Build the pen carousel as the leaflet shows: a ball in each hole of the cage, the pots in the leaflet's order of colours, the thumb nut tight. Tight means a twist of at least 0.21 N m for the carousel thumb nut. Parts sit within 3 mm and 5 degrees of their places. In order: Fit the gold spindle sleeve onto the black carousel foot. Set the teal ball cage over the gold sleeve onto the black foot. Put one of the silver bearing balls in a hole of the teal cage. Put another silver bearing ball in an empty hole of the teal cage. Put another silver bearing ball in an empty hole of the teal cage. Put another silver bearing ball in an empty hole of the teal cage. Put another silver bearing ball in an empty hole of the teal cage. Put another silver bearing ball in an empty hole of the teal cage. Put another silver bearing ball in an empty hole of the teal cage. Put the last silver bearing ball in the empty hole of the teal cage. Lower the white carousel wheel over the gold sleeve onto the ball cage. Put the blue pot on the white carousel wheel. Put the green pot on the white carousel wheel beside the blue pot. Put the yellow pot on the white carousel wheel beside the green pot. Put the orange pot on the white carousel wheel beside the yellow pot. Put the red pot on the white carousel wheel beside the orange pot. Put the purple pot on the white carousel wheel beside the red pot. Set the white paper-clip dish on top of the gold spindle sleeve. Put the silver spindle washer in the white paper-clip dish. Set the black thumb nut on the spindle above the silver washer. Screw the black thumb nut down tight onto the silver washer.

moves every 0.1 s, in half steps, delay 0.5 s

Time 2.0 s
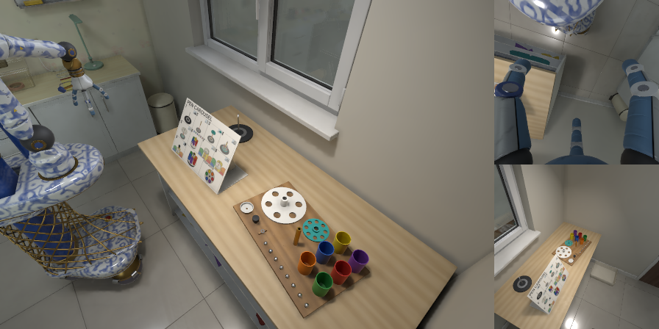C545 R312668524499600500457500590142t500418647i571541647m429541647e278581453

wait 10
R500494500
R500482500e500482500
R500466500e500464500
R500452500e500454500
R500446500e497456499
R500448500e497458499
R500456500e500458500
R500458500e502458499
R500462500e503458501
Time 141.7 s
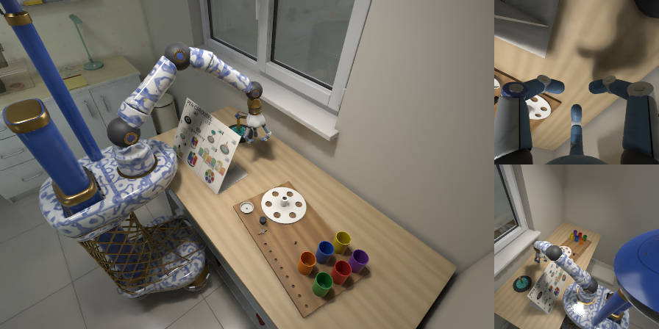C545 R515698483507599493580498559041t500472633i525514633m475514632e441593478

R541522396503500503500
R540522394503500503500
R539520392503502503500
R540520394503502501500
R540524399503502501500
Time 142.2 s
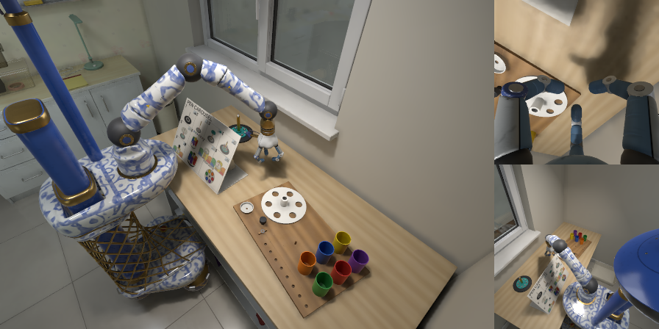C545 R525704455504600496581499559041t500472633i525514633m475514632e453599464

R534528405503500501500
R525528426503500501500
R516528456
R507518482
hold
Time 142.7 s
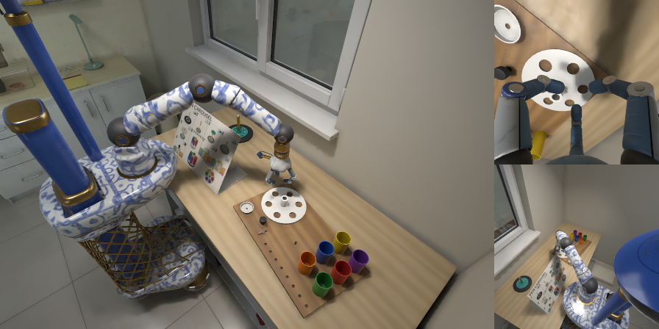C545 R536710428501600499581500558041t500472633i525514633m475514632e464611446

R499500498
hold
hold
R500512500
R500530500
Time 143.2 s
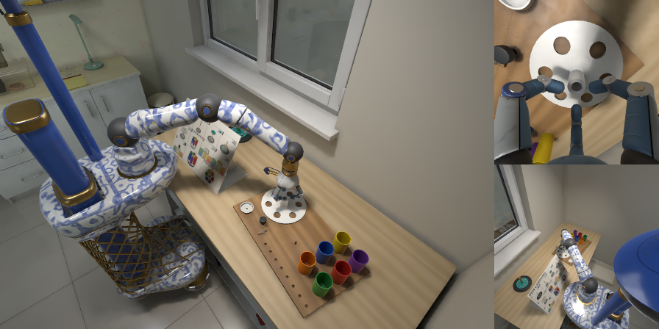C545 R540716417500600500581500558041t500472633i525514633m475514632e468620438

R500540500
R498540501t500503500i498499500m501500500
R498528501t500506500i496498500m504498500
hold
R500502500t500504500i496497500m504498500
Rt500503500i496497500m504498500
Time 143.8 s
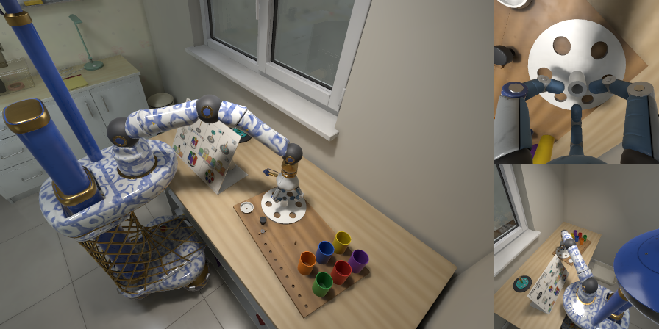C545 R539720416500600500581500558041t500472633i525514633m475514632e469622437

Ri496497500m504498500
Rt500503500i500501500m500500501
R500500500t500500499i497499498m502499499
Rt500505496i490494494m509495494
Rt500509493i483490489m516491489
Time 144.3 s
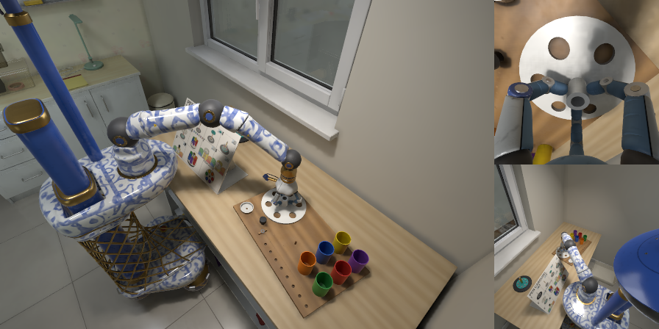C545 R539725417500600500581500558031t500478633i521512633m479512632e469625437

Rt500511492i482490487m517490487
R500496500t500511493i483491488m516491489
R500484500t500510494i485491489m516492490
R500468500t500507496i489493493m512495493
R498452505
R495444515t500509495i487492492m514494492
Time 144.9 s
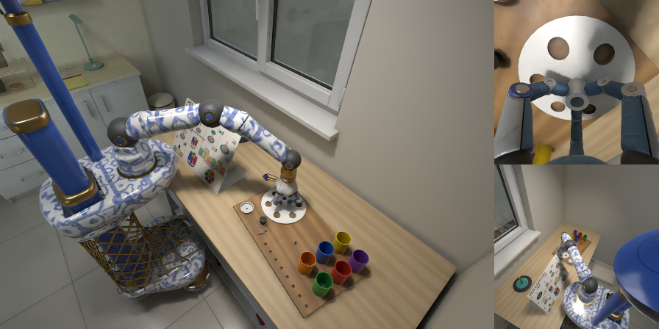C545 R539725417500600500581500558026t500479632i518510632m481510632e469625437

R487444542t500510494i486491490m515493490
R476454573t500511493i484490488m517492489e478448555
R469462596
R467468603
R467470601
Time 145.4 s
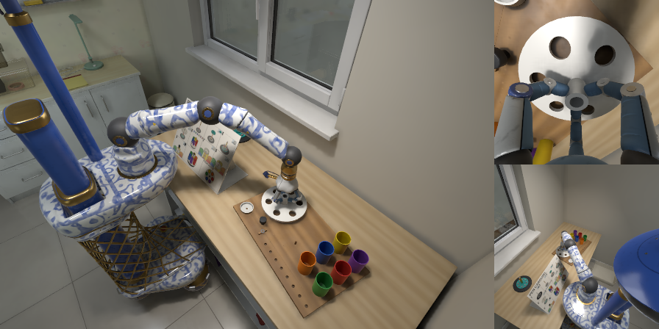C545 R539718417500600500581500558026t500479632i518510632m481510632e468618439

R463468602
R461466603
R461468599
R459468600
R458466600
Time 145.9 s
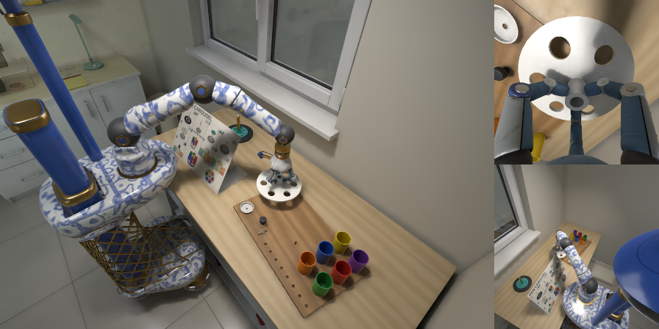C545 R532708438501600500581499558026t500479632i518510632m481510632e460605454

R457466598
R456468597e458480546
R453468596e458482544
R453468596e458482539
R451472594e461486536
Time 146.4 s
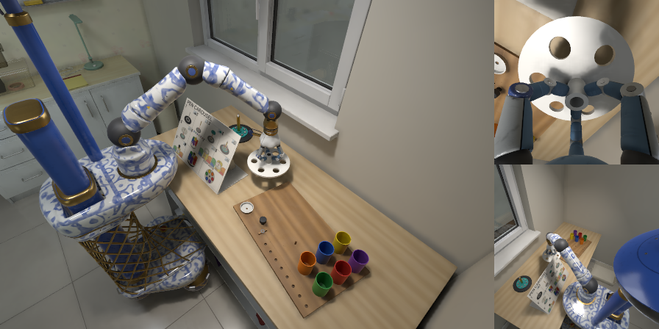C545 R522699465501600500581499558026t500479632i518510632m481510632e449595467

R449474595e460488534
R447476596e460492534
R446478594
R447484596
R451486599
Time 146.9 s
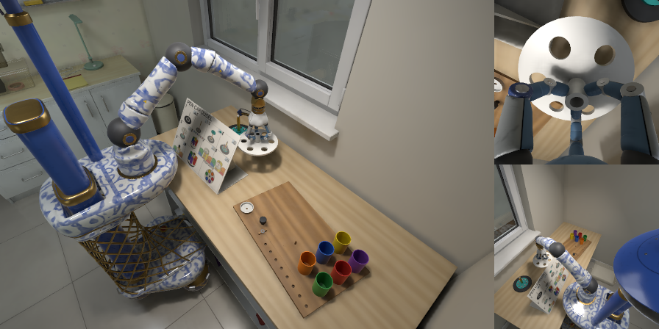C545 R510691491501600500582499558026t500479632i518510632m481510632e437590478

R458490600
R464494604
R474500602
R482506597
R490514574
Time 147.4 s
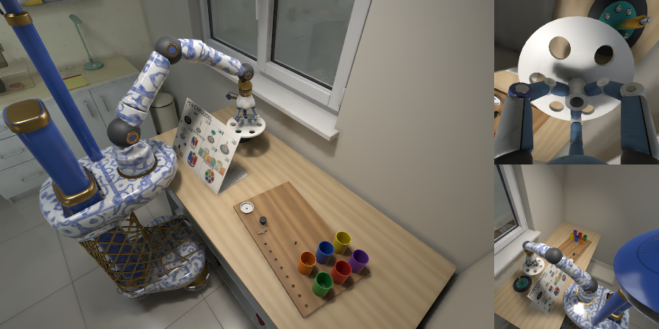C545 R496686517501600500581499558026t500479632i518510632m481510632e428589487

R495520545
R500516520
hold
Ri485489488m517493489
hold
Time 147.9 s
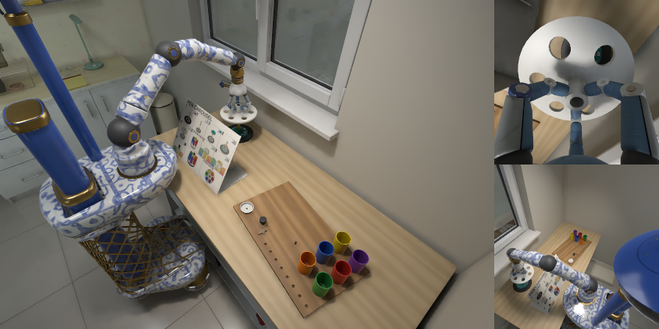C545 R489686544500600500581500558026t500479632i518510632m481510632e427600497

hold
R500504500
R500512500
R503520501
R502524499
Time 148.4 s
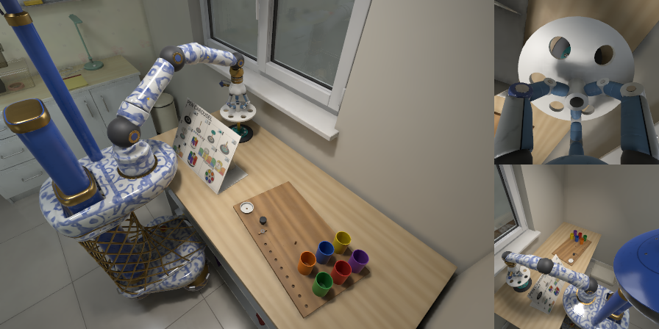C545 R489689548501600500581499558026t500479632i518510632m481510632e427602499

R500522500
R500518500
R500514500
R500512500
R498512501
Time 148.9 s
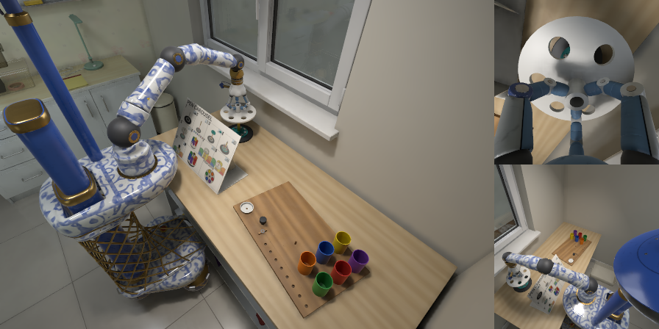C545 R489692548501600500581499558026t500479632i518510632m481510632e428604499

R500512500
R499508498
hold
hold
R500512500
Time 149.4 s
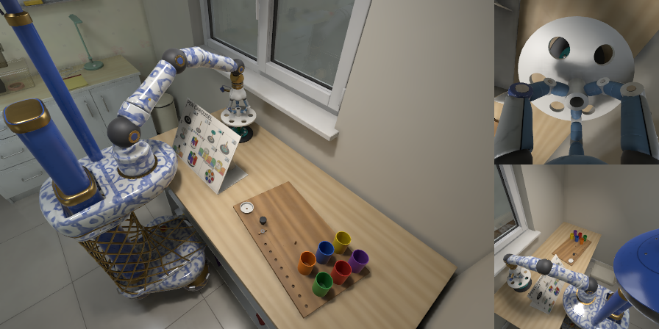C545 R489697548501600500581499558026t500479632i518510632m481510632e429606500

R500530500
R500552500
R500566500e506534515
R500568500e507538517
R500564500e509536511
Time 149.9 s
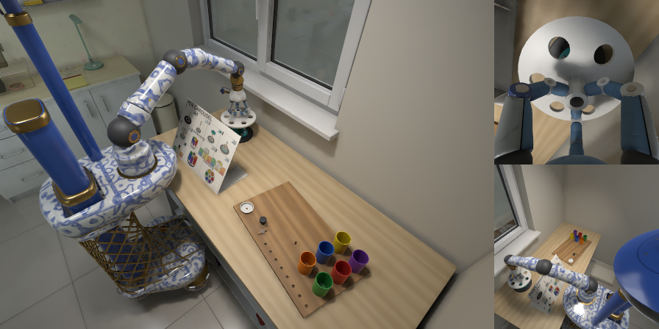C545 R489699548501600500581499558026t500479632i518510632m481510632e429607501

R500548500e509526505
R500530500t500508495i488491491m513494492e506518504
R500512500502500499500t500503499i495497498m505498498e501506502
Rt500499500i500501500m499500500
Rt500499500i501501500m499501500
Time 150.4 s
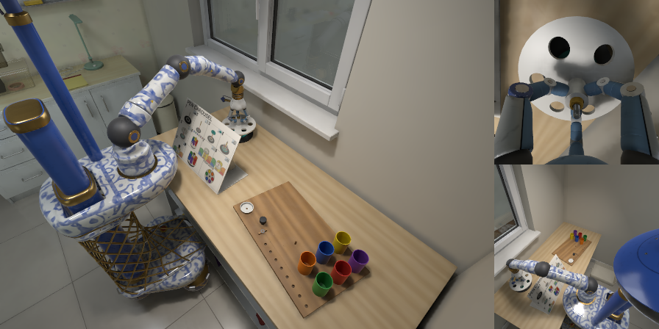C545 R489715548500600500581500558026t500479632i518510632m481510632e431616504

R500500500t500498500i502501500m499501500
Rt500498500i502501500m498501500
Rt500494501i505503500m496503500
Rt500495500m496503500
Ri503502500m498502500
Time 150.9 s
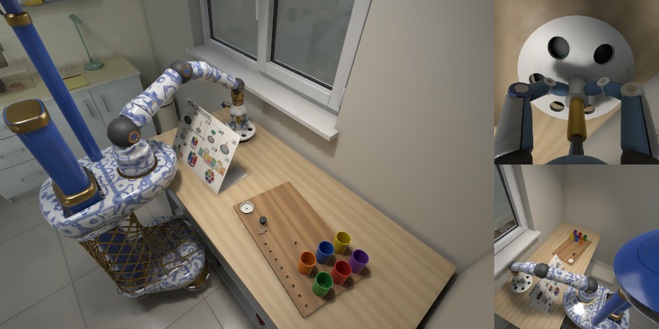C545 R489720548501600501581499558028t500478632i519510633m480511632e432618504

R500496500t500499500
R500484500
R499468498
R499442498
R501422497
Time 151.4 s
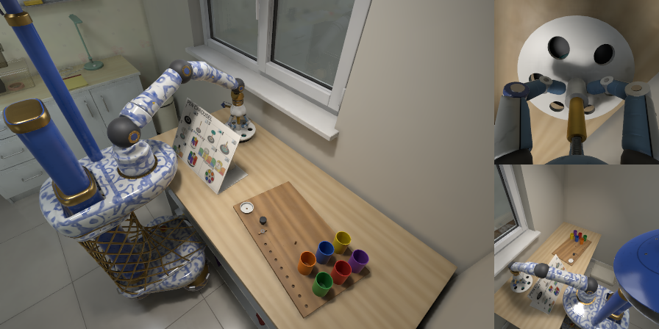C545 R489721548501600501581499558039t500472632i524513633m476513632e432618504

R500412500
R500416500
R500432500
R500456500
R500478500
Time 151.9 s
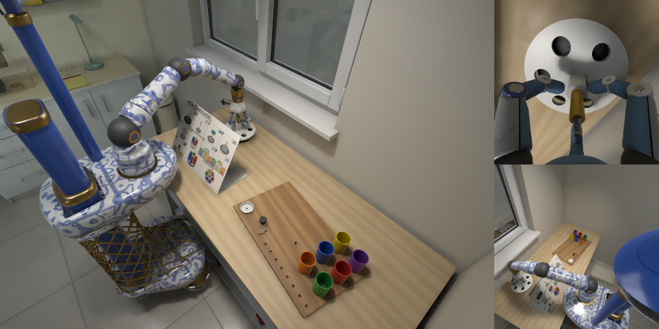C545 R489711548501600501581499558040t500472633i524513633m476514632e430611502

hold
hold
hold
B500498500
B500490500
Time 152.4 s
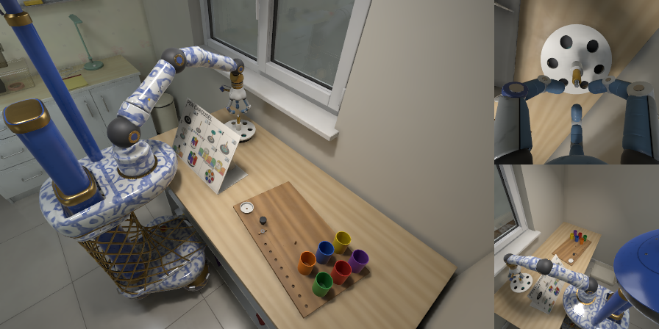C545 R489694548501600501581499558040t500472633i524513633m476514632e428604499

B500479500
B500468500
B499459500
B499451501
B499445500
B500442500
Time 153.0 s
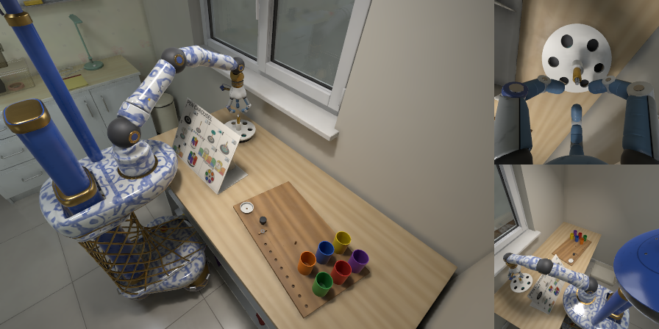C545 R490694546501600500581499558040t500472633i524513633m476514632e431604496

B500441500
B499442501
B499445501
B500450500
B500459500
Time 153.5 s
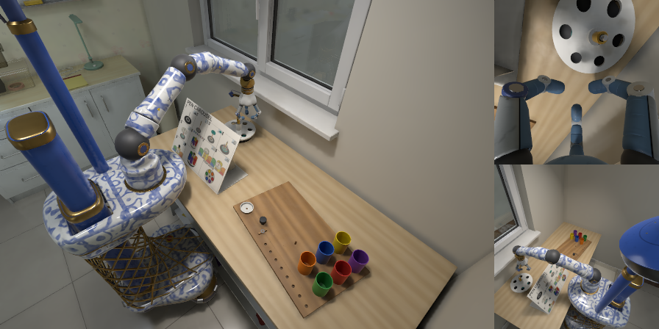C545 R506694526501600501581499558040t500472633i524513633m476514632e447604475

B499468500
B499479500
B500490500
hold
hold
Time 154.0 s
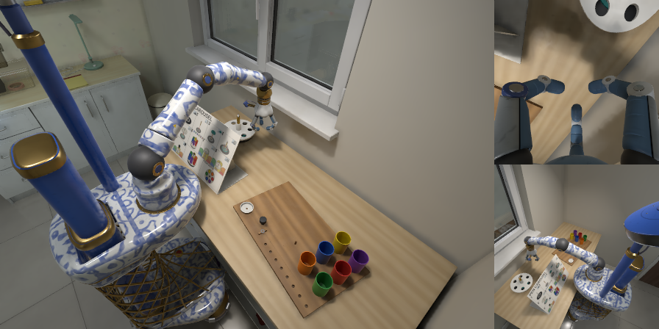C545 R523694504501600501581499558040t500472633i524513633m476514632e463604454

hold
hold
hold
R503490488500498500500
R508480473500496500500t500498500i502502500m498501501
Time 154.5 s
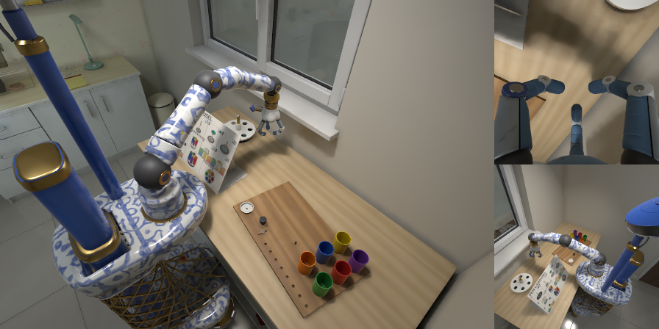C545 R528694498501600501581499558040t500472633i524513633m476514632e467604450

R517484443500494500500t500494503i507505505m493504505
R525496416500492500500t500490508i510506509m490506509
R529504399500490500500
R530506392498490501500t500494505i504502504
R530508392498490501500t500496503
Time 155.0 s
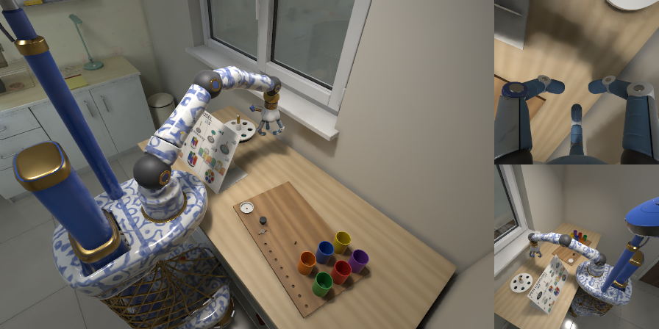C545 R528693497501600501581499559040t500472633i524514633m476514632e467602448

R532508391498492501500t500499501
R533506388500492500500
R532506391500492500500t500502499
R532508391498492501500
R533510393498492501500t500499500e523494462
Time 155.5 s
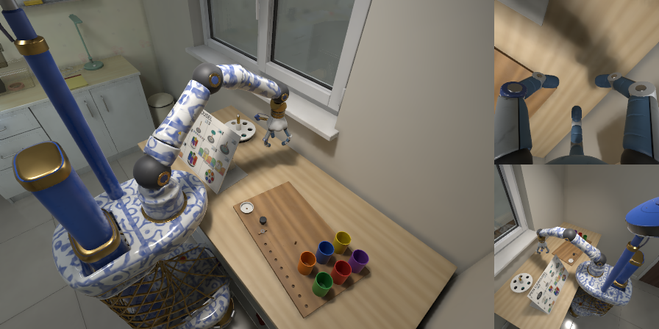C545 R535693473501600501576499565062t500461641i534520641m466520641e470592437

R532510391498490501500
R531510389500490500500
R531510389499492498500
R532510391499492498500
R531510394498492501500
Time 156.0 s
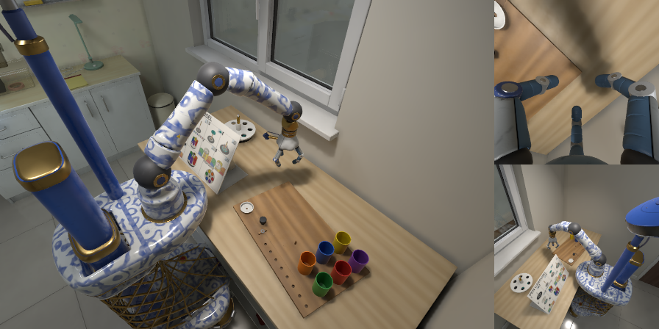C545 R543695444500600501570499571062t500462641i534520641m466520641e477588425

R532510391498492501500
R532512391499492498500
R531512389499492498500
R530512392500492500500
R532512391500492500500
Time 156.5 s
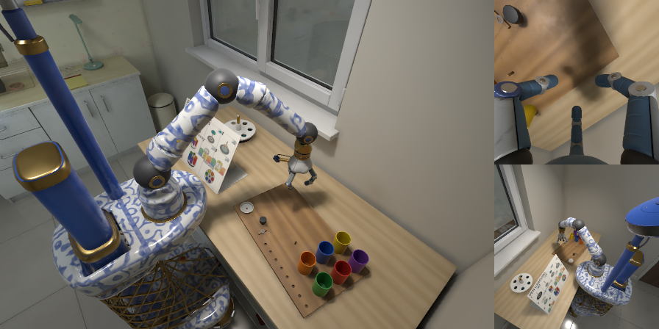C545 R552698415500600501564499577063t500460641i534520641m466520641e485589412

R531514389499492498500
R532514391499492498500e528536449
R531514398499492498500
R528518408497492499500
R520522433499494498500
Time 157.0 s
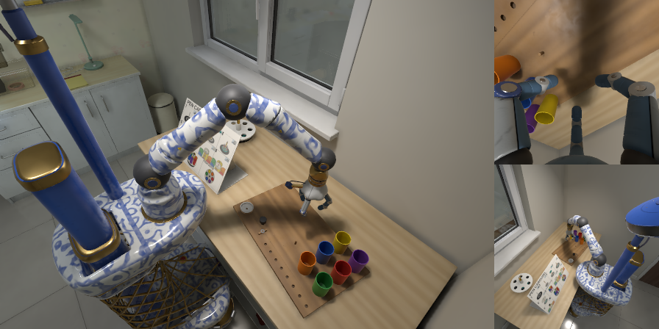C545 R560701386500600501558500581063t500460641i534520641m466520641e493594397

R512524460
R505516485
hold
hold
hold
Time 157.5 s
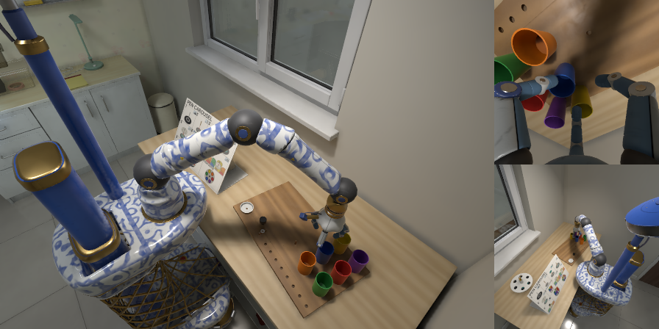C545 R568705359499600500552500586063t500460641i534520641m466520641e500605383

R500516500498500501500
R500532500
R500538500
R498534501t500502498i497499497m503498497
R500522500t500505494i495497494m505497494
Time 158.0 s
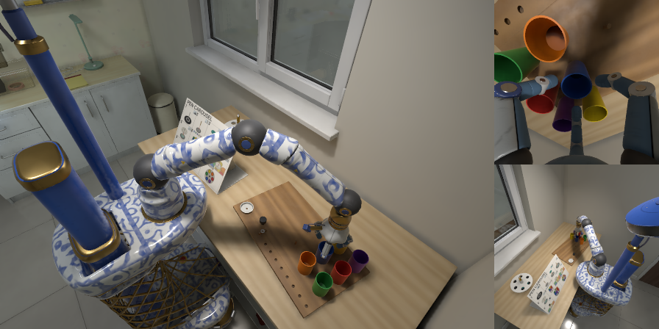C545 R569708356500600500551500586063t500460641i534520641m466520641e501606382

R500510500t500505494
Ri496498494m504498494
Ri496498496m504498496
Rt500501500i500501500m501500500
Rt500501503i497499500m503498500
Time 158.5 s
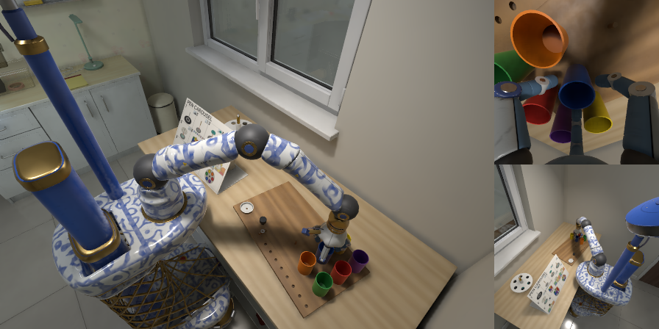C545 R568716356500600500551500586060t500462640i533519640m467519640e503611381

Rt500503503i494496499m506496499
Rt500505501i491494497m509495497
Rt500506499
Rt500508494i491495494m509496494
R500496500
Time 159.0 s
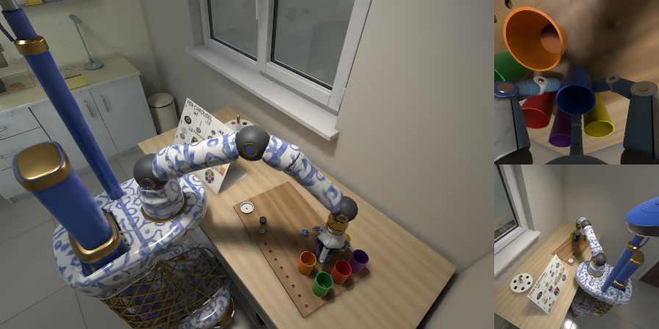C545 R569717356500600500551500586052t500465636i529517634m471517634e503611381

R498482501t500508495i491496495m508496495
R498468501i492496496
R494458511500502500500
R489456526501504502500
R478466557502510504500
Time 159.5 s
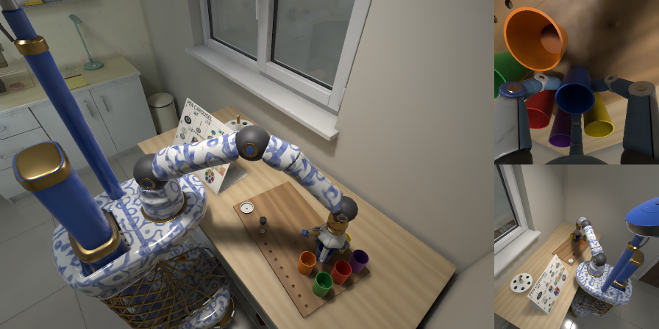C545 R569716356500600500551500586048t500466637i528515634m473515633e503611381

R467478586503514503500
R460488601503514503500
R457492603502512504500
R457492605502514504500
R456492607502514506500e471474560
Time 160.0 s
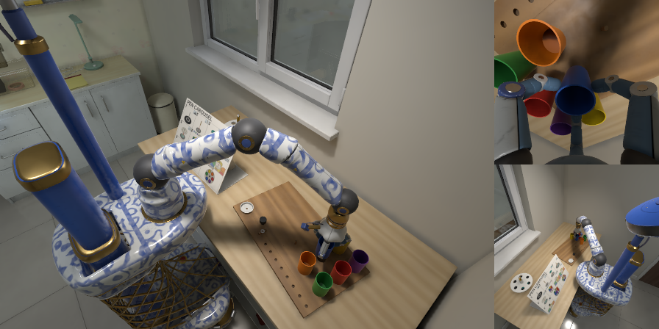C545 R567708360499600500553500585048t500466636i528516633m473515633e500603386

R456492607502512506500t500508497i493494497m507495498e471478560
R458492607503512503500e469480554
R457492605503512503500
R457492605502512506500
R457492605502512506500
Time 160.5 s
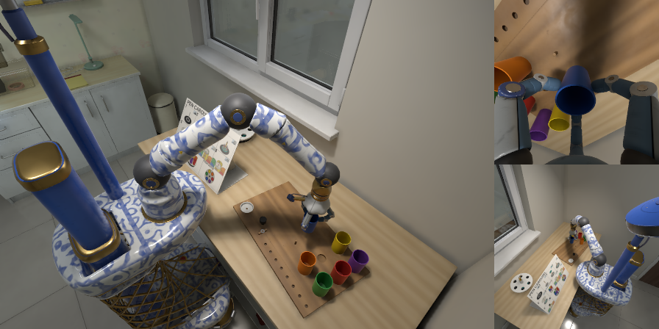C545 R556705387498600502564500577048t500466636i528516633m473515633e492593401

R458492607502512504500
R456494607502512504500
R457494605502512504500
R457494605502512504500
R457494605502512504500
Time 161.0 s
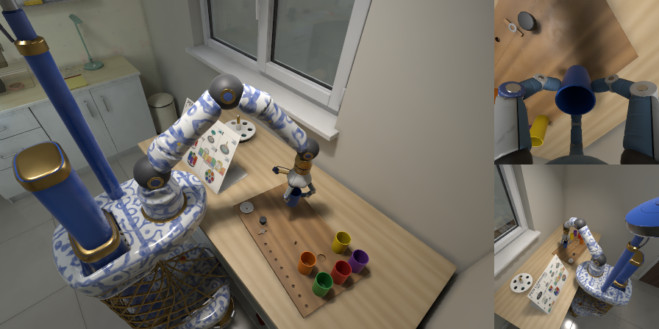C545 R545703415495600504572501569049t500466636i528515633m472515633e483588414

R456494607502512504500
R456494607503512503500e470508547
R457494605503512503500
R457496605502512504500
R457496605502512504500
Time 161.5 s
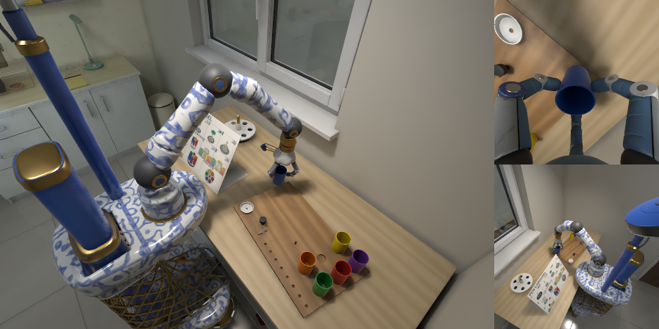C545 R534701443493600506580502561048t500466636i528515633m472515633e475588426

R455496606502512504500
R457496605502512504500i493495498
R457494605502512504500
R457496605502514504500
R458496602503514503500
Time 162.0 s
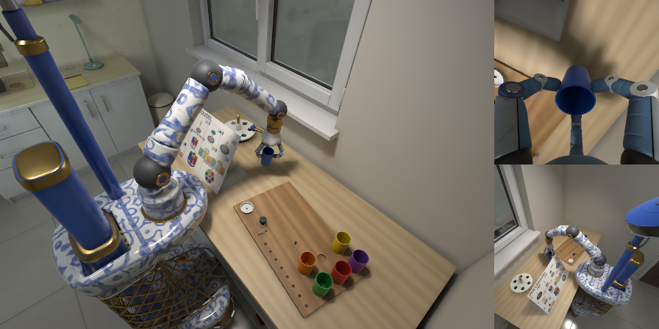C545 R522700471491599507586504551049t500466636i528515633m472515633e467591438

R457496605503514503500
R457496605502512506500
R458498602502514506500
R464504591502514504500
R473512565503510501500
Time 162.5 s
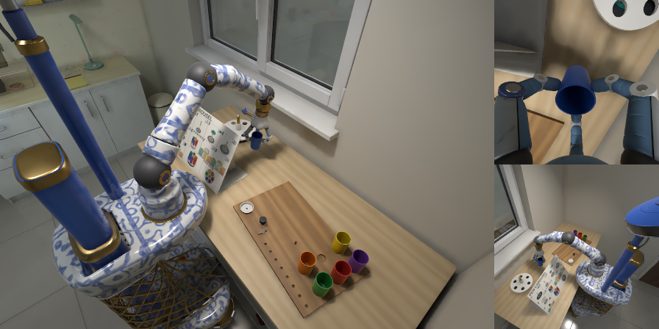C545 R511699500489599509591507540049t500466636i528515634m472515633e462599449

R484518539503504501500
R494512518
hold
hold
hold
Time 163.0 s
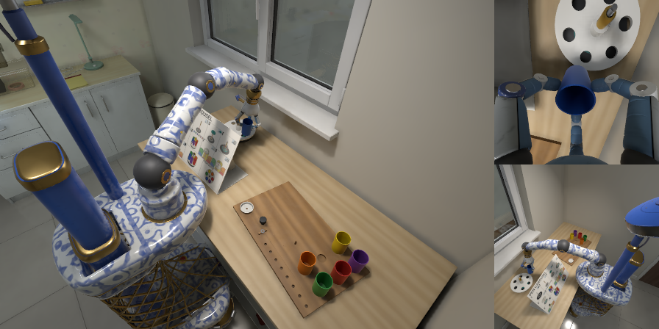C545 R500699525486598511595510529049t500466636i528515634m472515633e460613459

hold
hold
R501500497
hold
hold
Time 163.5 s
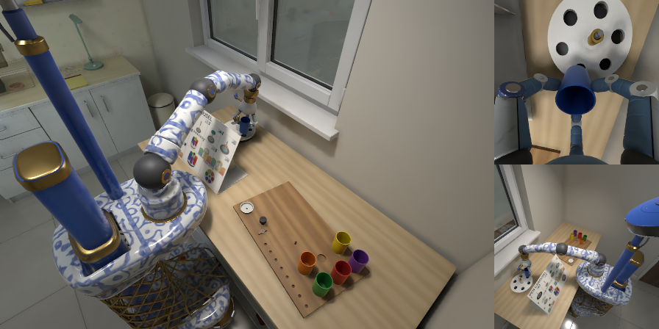C545 R499701529486598512595510528049t500466636i528515634m472515633e460616459

hold
R499510507501502497500
R497522512500502496500
R495528515500502494500
R495526513501500493500
R497520508
R501514502
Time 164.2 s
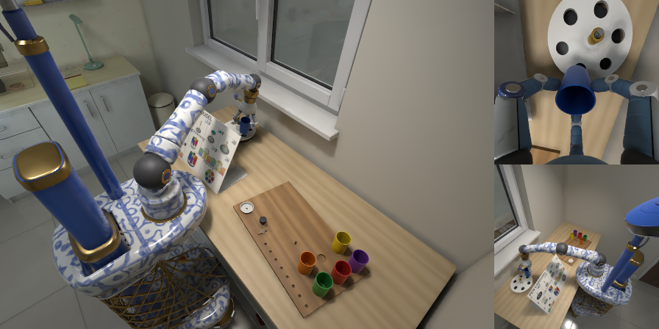C545 R499702529487598513596509528049t500466636i528515634m472515633e460616460

R504508498
R502504495
R502504495499502498500
R500504496497502497500
R497504503490500496500
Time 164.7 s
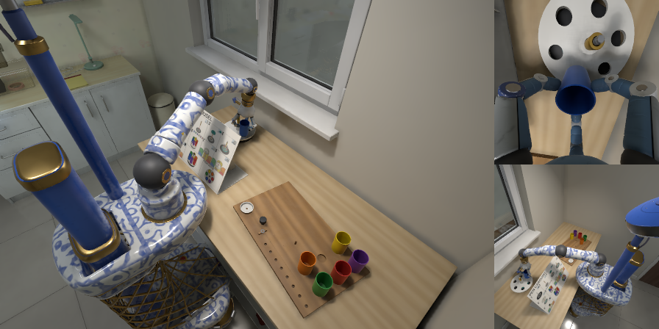C545 R498708532491599513596505528049t500466636i528515634m472515633e458620462

R496504510484500492500
R495508515481500491500
R493508514484500492500
hold
hold
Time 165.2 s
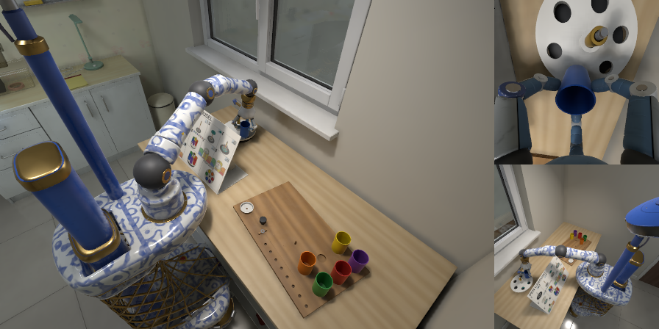C545 R499710531493599510596504527049t500466636i528515634m472515634e458621462

hold
R500500500
hold
hold
hold
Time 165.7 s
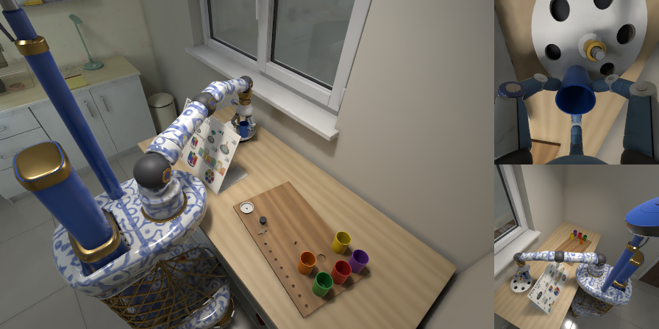C545 R498711534498600499596502526049t500466636i528515634m472515634e458633465

Rt500505498i496497499m504498499
R500498500t500500499i499500500m501500500
Rt500499501i501500501m499500501
Ri501501502m499500502
Rt500498503i502501503m498501503
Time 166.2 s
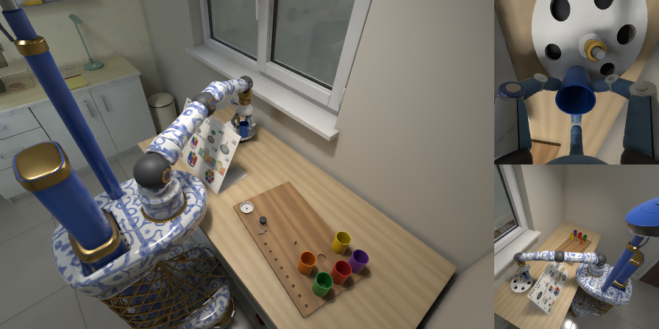C545 R498711534498600499596502526049t500466636i528515634m472515633e458633465

Rt500497504i502501504m498501504
Rt500496505i503501505m497502505
Rt500498502i502501503
Ri502501502
R500496500i501501500m499501500
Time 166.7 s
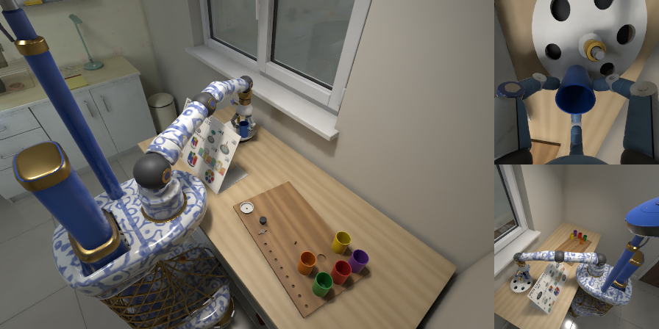C545 R498711534498600499596502527053t500464638i530517636m471516636e458633465

R500482500t500500499
R501468497
R505460485
R511458469t500499501i501501501m499501501
R521462441e478412483
R527472415
